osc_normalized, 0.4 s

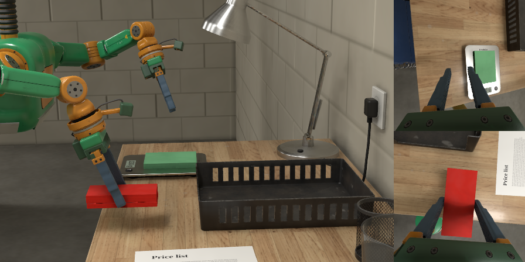R 330 -332 73, 37 1 -93, 1 -100 -1, 65. L 426 192 133, 33 -33 -89, 2 -94 35, 36. Camera 457 -1525 504, 2 97 -25, 100 -3 -2

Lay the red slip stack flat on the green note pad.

[0.024, 0.129, 0.012, 0.000, 0.000, 0.000, -0.37, 0.000, 0.000, 0.000, 0.000, 0.000, 0.000, 0.09]
